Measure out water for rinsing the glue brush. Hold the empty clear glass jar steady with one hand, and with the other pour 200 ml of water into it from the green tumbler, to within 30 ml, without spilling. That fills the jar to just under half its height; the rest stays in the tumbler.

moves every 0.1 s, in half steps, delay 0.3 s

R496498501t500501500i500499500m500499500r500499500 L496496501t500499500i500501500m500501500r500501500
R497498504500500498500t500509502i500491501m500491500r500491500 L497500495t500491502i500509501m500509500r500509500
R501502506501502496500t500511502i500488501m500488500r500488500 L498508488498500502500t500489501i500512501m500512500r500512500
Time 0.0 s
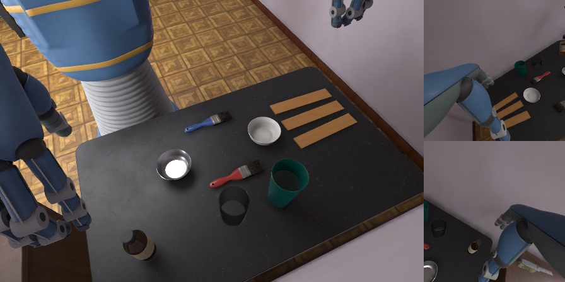C557 R437589294500600500538500408153t526483696i537667699m507668700r478668694e323495367 L564586410500600500462500592154t527517696i537333698m507332700r478331694e468461464

R507508511501504492500t500509501i500493501m500488500r500488500 L498520471495498505500t500491501i500507501m500512500r500512500
R514516514502506486500t500505500i500495500m500495500r500495500 L498532457493498509500t500495500i500505500m500505500r500505500
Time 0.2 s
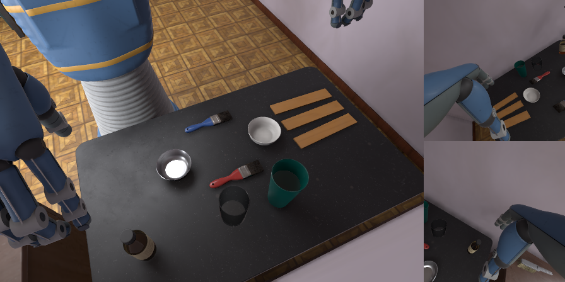C557 R437589294500600500538500408153t526483696i537667699m507668700r478668694e323496367 L564586410500600500462500592154t527517696i537333699m507332700r478332694e468461464

R523524521501510482500t500503500i500497500m500496500r500496500 L499548439492496513500t500499500i500501500m499500500r500504500e560540464
R531530527501512476500i500498500m500499500r500498500 L499562423490496517500t500492501i500505500m500501500e571552458
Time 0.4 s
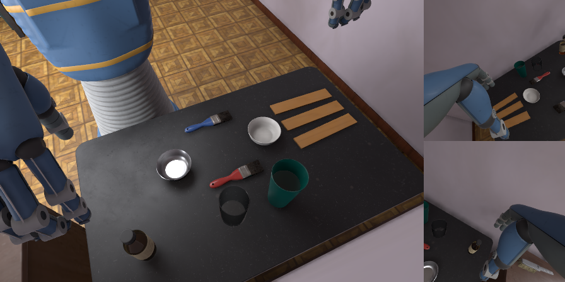C557 R437590295501600500538500408139t527492698i537656700m507658700r478658694e323496367 L564587409499600500462500592139t527508698i537344700m507342699r478341694e469462464

R540538534502514472500t500511502i500495501m500495500 L499572409485494520500t500497500i500502500m500503500e583562455
R547544539505516468500t500504500i500498500m500499500 L498580401482494524500t500491501i500504501e593572457
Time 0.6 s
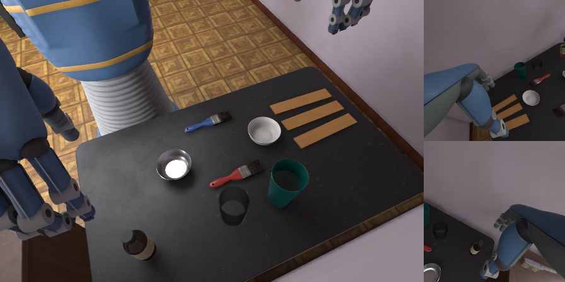C557 R439591296505600500536499407134t527495698i537655700m507655700r478655694e323496367 L564590405496600498461500592134t527505698i537345700m507345699r478345694e471463463

R556550544505516466500t500510501i500494501m500497500 L499584397480492525500t500501500i500499500m500501500e599578459
R562552547505516464500t500494499i500503499m500501500 L499584395480492525500i500499500m500501500e600586462
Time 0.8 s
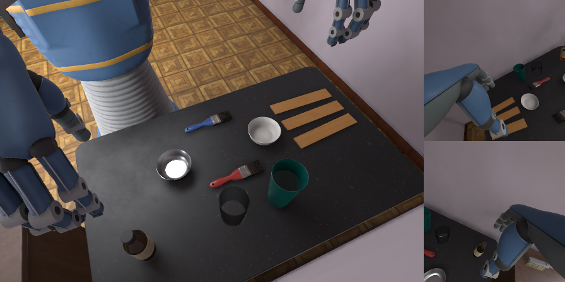C557 R442594298511599500533496406132t527496698i537653700m507654700r478654694e323496367 L564595398491600496460500592130t527502698i537347700m507345699r478347694e476466460

R566556548505516464500t500495499i500502499 L499586395478490527500i500499499e602592466
R568558548505518464500 L499586395476490527500t500502499e602600468
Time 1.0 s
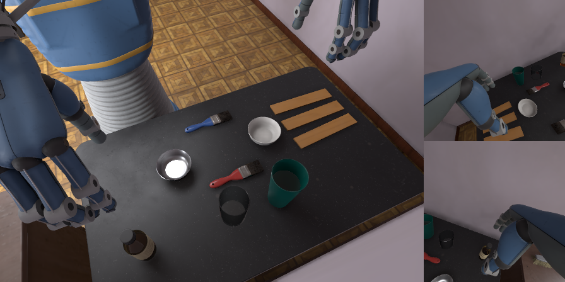C557 R445596299517598500529495405123t527502699i537650700m507651700r478653694e323496367 L564600392486599493459501591127t527501698i537348700m507347699r478347694e482471457

R570562546505518464500i500501500 L499586395476488529500e603610470
R572564545505518464500 L497586395473488533500e603622472
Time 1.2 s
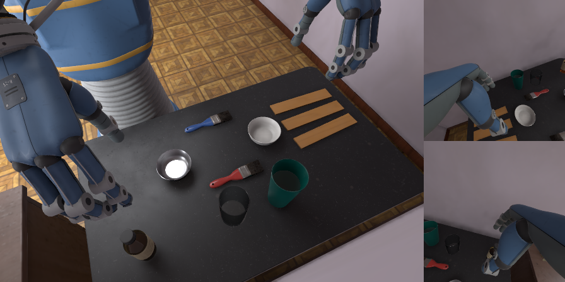C557 R452602304529596500523493403124t527501699i537650700m507651700r478653694e325497367 L563609381477596487457501590128t527501699i537348700m507348699r478347694e490477454

R571566540505518462500 L496586398473488535500e601632474
R568568534505518462500 L498586401471486536500e596642477
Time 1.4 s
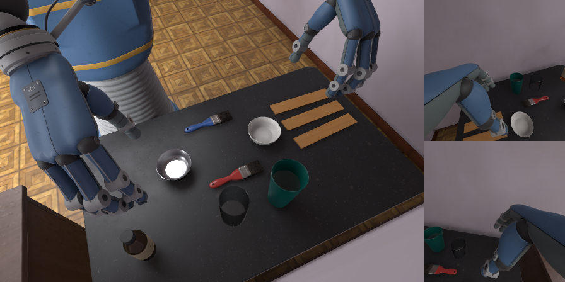C557 R459606307538593499518492402128t527498698i537652699m507652700r478653694e328499366 L563616373469593482455502589128t527502698i537348700m507348699r478347694e497483451

R566570530505518462500 L497584407471486536500
R563572525505516462500 L496580413470484538500
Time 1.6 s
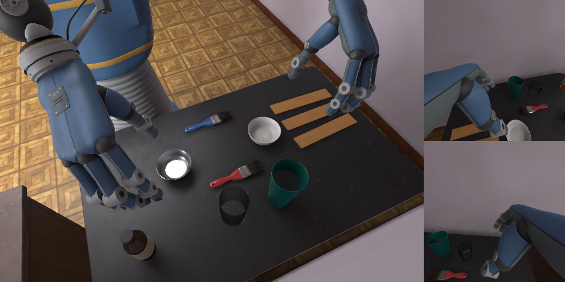C557 R465611310546589497512491401129t527497698i537653700m507652700r478653694e331503364 L562623364461589476452503588128t527502698i537348699m507348699r478347694e504491449

R560576519503516462500 L495574421470484538500
R555578510504518460500e535656467 L494568428470484538500
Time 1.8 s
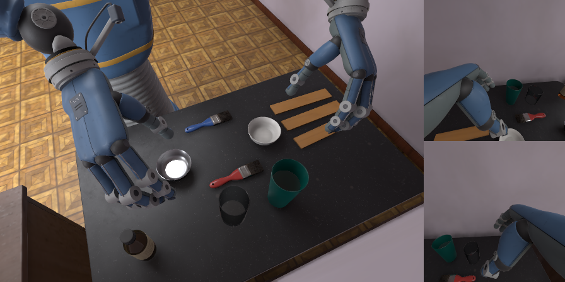C557 R470615312553585496507491401129t527497698i537653700m507652700r478653694e334510361 L562628357454584471451503587129t527502698i537348699m507348699r478347694e511501447

R548582501504518460500 L493560436470484538500
R541584494506518460500 L490556442470484538500
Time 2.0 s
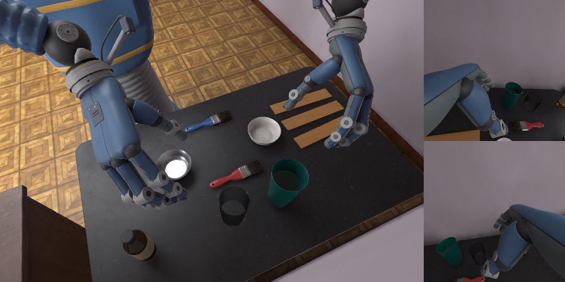C557 R476621314560580494502491400129t527497698i537653700m507652700r478653694e337519358 L561634350447577464448504585129t527502698i537348699m507348699r478347694e518512446

R533584484505518462500 L491552448472484538500
R523582477503516466500 L490546456472486538500
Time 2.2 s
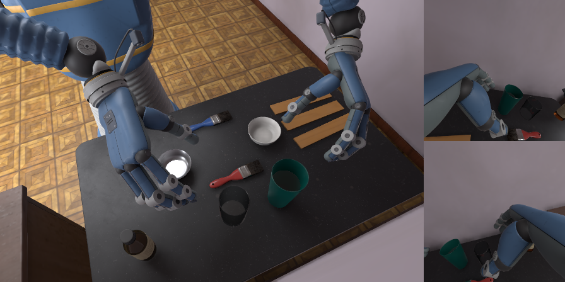C557 R481626315568573492497492400129t527497698i537653700m507652700r478653694e339529356 L560640343440567457445503583129t527502698i537348699m507348699r478347694e523523446

R514574474502516470500 L489540464475486535500e511642493
R506564473502514474500 L490532472477488531500
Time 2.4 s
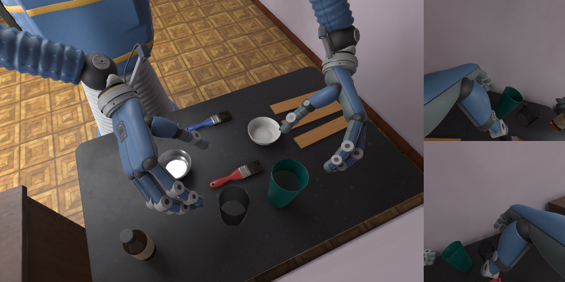C557 R486634314576564489490495401129t527497698i537653700m507652700r478653694e341541354 L559645336433555449441503581129t527502698i537348699m507348700r478347694e527534446

R500552474503510480500 L489522480482488526500
R495540477502508484500 L490514486487492518500
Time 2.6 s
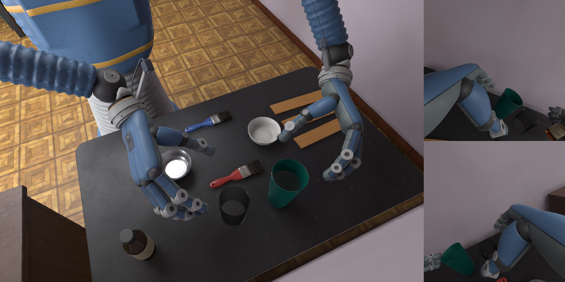C557 R489640312581557486485497401129t527497698i537653700m507652700r478653694e343552353 L558649332430544444438502579129t527502698i537348699m507348700r478347694e529545446

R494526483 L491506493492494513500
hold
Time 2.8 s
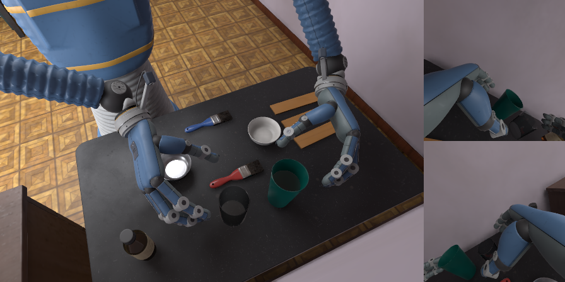C557 R490644311583553484482498402129t527497698i537653700m507652700r478653694e344561353 L558651330428536441437501577129t527502698i537348699m507348699r478347694e530554446

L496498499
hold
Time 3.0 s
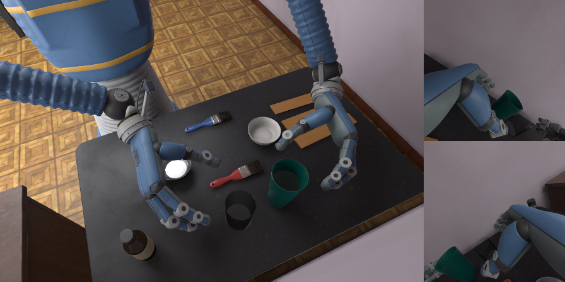C557 R491648309585549483480499402129t527497698i537653700m507652700r478653694e344566353 L557652329428529437435501576129t527502698i537348699m507348700r478347694e530559446

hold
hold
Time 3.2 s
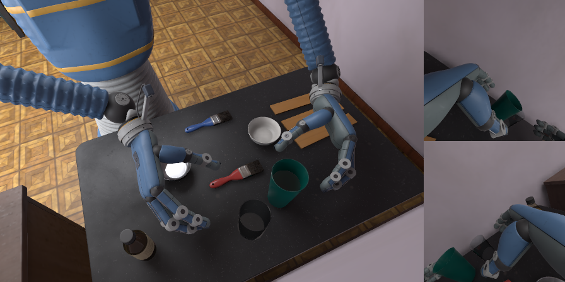C557 R490650308586547482479500402129t527497698i537653700m507652700r478653694e344569354 L557652328427526436434500575129t527502698i537348699m507348700r478347694e530561446

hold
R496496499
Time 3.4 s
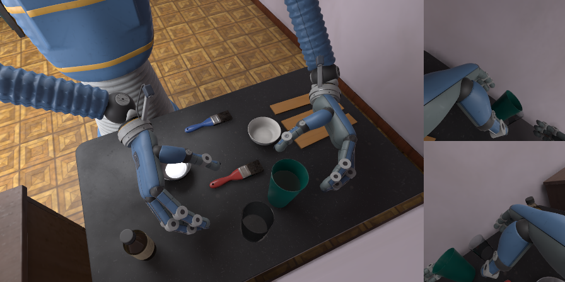C557 R490650308586547482479500402129t527497698i537653700m507652700r478653694e344569354 L557652328428526436434500575129t527502698i537348699m507348700r478347694e530561446

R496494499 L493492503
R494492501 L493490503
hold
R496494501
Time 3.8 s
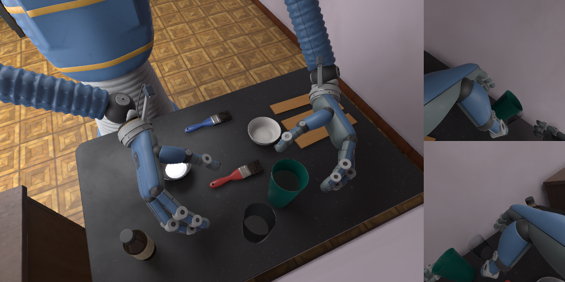C557 R490650307586547481479500402129t527497698i537653700m507652700r478653694e344569354 L557652328428526436434500575129t527502698i537348699m507348700r478347694e530561446

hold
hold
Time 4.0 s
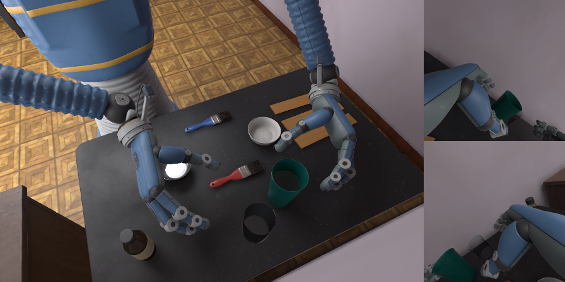C557 R490650307586547481479500402129t527497698i537653700m507652700r478653694e344569354 L557652328428526436434500575129t527502698i537348699m507348700r478347694e530561446

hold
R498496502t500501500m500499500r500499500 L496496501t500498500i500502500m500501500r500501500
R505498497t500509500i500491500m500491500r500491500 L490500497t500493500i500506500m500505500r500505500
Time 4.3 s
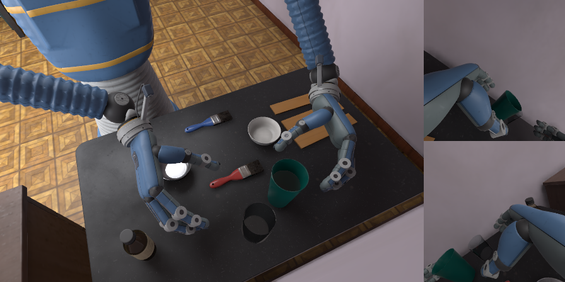C557 R490649307586547481479500402129t527497698i537653700m507652700r478653694e344568354 L556652328428526436434500575129t527502698i537348699m507348700r478347694e531560446

R516500488t500512500i500488500m500488500r500488500 L485504490i500506500
R531504478500498498500t500512500i500489500m500488500r500488500 L477512480t500494500i500506500m500505500r500505500
R547508466498496498500t500502500i500499500m500499500r500495500 L469518473t500494500i500506500m500505500r500505500
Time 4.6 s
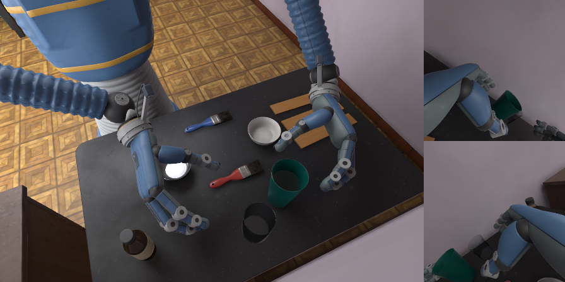C557 R490649307586547481479500402128t527498698i537652700m507652700r478653694e344568354 L556652328428526436434500575127t527501698i537349699m507348699r478347694e531560446

R565514457500492500500t500509500i500496500m500498500r500497500 L461524464t499494500i500506500m500505500r500505500
R580520449498492500500t500501500i500499500 L455528459t499494500i500506500m500505500r500505500
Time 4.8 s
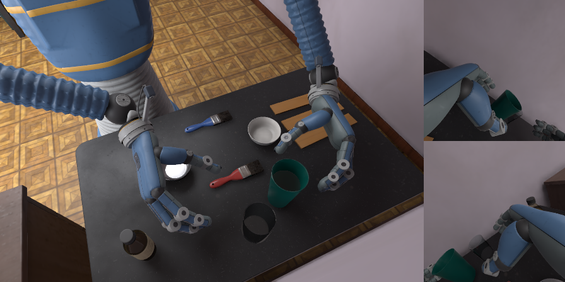C557 R491650306586547482479500402110t527507698i537643700m507643700r478644694e345569354 L555653327428526436434500575117t527496698i537354699m507352699r478351694e530561446

R588526448498490500500t500509500i500494500m500495500 L455530461t500495500i500506500m500505500r500505500
R590532452498490500500t500498500i500499500m500498500 L458526466t500495500i500506500m500505500r500505500
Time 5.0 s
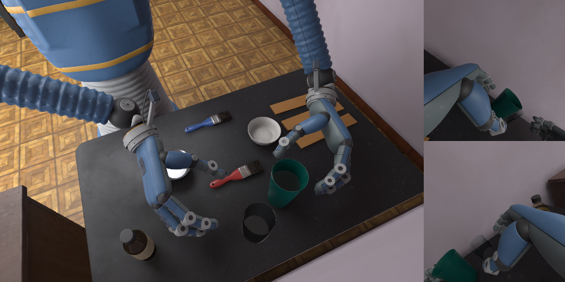C557 R496651303587547483481500402107t527509698i537642700m507641700r478640694e347570355 L553655325428526436434500575111t527493698i537357699m507355699r478354694e529563445

R582536461498492500500 L465520473t500495500i500506500m500505500r500505500
R569534471498494500500m500501500 L473512480t500495500i500506500m500505500r500505500
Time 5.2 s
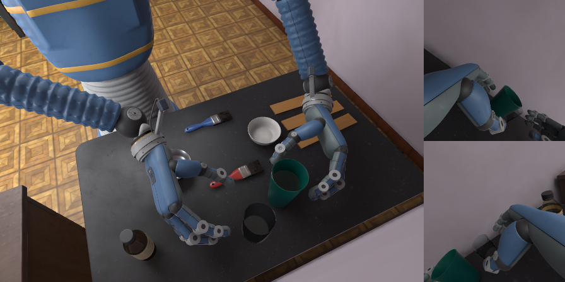C557 R503653299587547486484501401101t527513698i537640700m507640700r478640694e352572357 L550657321427526436434500575104t526490698i537361699m507358700r478357694e528565443

R551528483 L480508487t500495500i500506500m500505500r500505500
R535522493498500502500 L481506491t500495500i500505500m500505500r500505500
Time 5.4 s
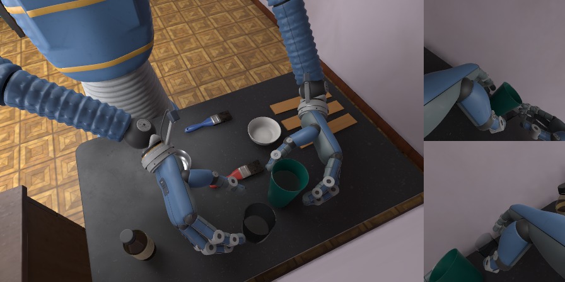C557 R510656295588547490488501401098t527514698i537638700m507638700r478639694e359577361 L547660318427526436434500575098t526487698i537365699m507361700r478360694e526568441

R523516497 L487502494t500496500i500505500m500505500r500505500
R514512500 Lt500496500i500505500m500505500r500505500
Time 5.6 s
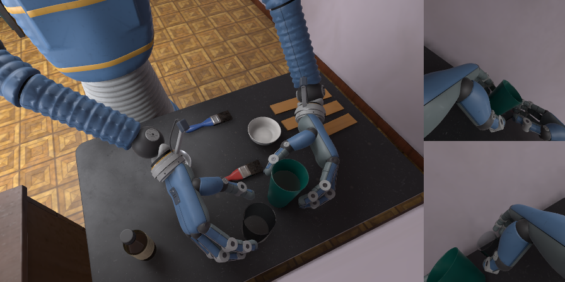C557 R516659293588547493491501400101t527512698i537638700m507638700r478639694e366582366 L545661316428526436434500575092t526484698i537368699m507364700r478363694e525569440

R506506503 Lt500496500i500505500m500505500r500505500
R499502504 Lt500496500i500505500m500505500r500505500
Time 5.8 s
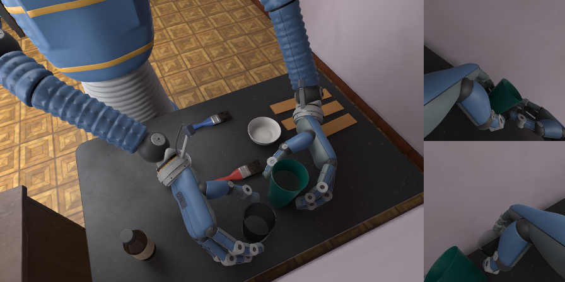C557 R519661292588547493492501400101t527511698i537638700m507639700r478639694e371585370 L544662316428526436434500575087t526482698i537371699m507367700r478365694e524570439

Lt500496500i500504500m500505500r500505500
Lt500496500i500504500m500505500r500505500
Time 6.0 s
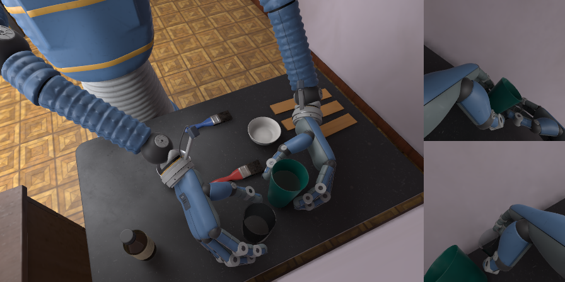C557 R521663292588547493492501400101t527511698i537638700m507639700r478639694e374587373 L544662315428526436434500575081t526479698i537375699m507370700r478369694e524570439

Lt500501500i500499500m500505500r500505500
Lm500505500r500505500
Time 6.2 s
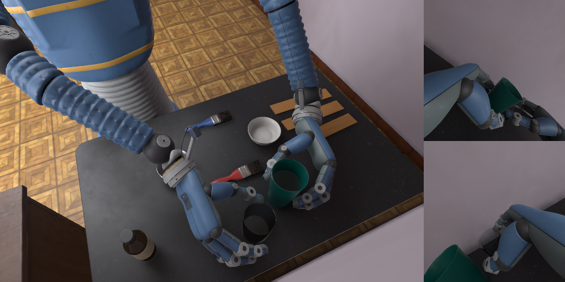C557 R522663291588547493492500400101t527511698i537638700m507639700r478639694e375588375 L544662315428526436434500575077t526477698i537377699m507373700r478372694e524570439

Rt500504500i500496500m500496500r500496500 Lm500505500r500505500
Ri500495500m500495500r500495500 Lt500496500i500502500m500501500r500505500
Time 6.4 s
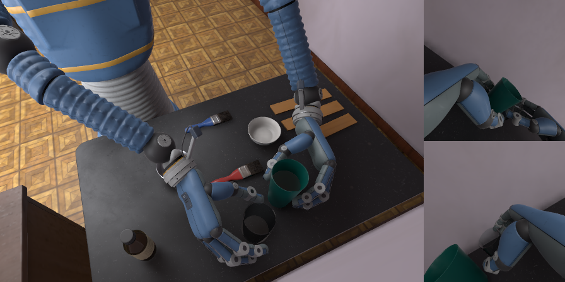C557 R522663292588547492491500400101t527511698i537638700m507639700r478639694e376588375 L544662315428526436434500575073t526476698i537378700m507377700r478375694e524570439

Rt500505500m500495500r500495500 Lt501487499i500506499m500502499
Rt500504500i500495500m500495500r500495500 Lt501479498i500511499m500504499
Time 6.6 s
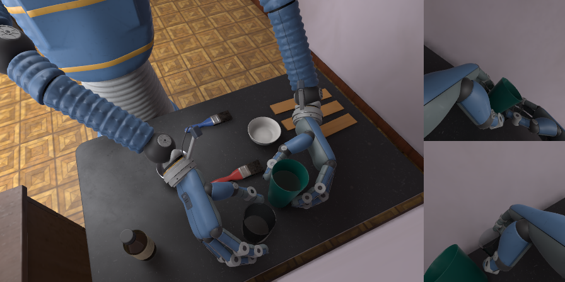C557 R522663291588547492491500400101t527511698i537638700m507639700r478639694e376588375 L544662315428526436434500575074t526478698i537377699m507379700r478378694e524570439

Rt500504500i500495500m500495500r500495500 Lt501478497i500511498m500506498
Rt500504500i500495500m500495500r500495500 Lt501478497i500513498m500508498r500502500
